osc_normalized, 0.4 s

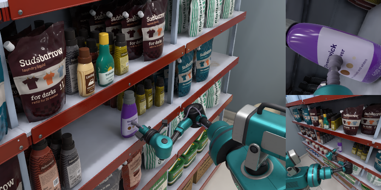R 398 -437 1122, 57 -80 20, -31 -43 -85, 0. Camera 583 719 1859, -17 -87 -46, -98 19 1

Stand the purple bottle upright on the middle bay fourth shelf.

[0.000, 0.002, -0.003, 0.000, 0.000, 0.000, -1.00]
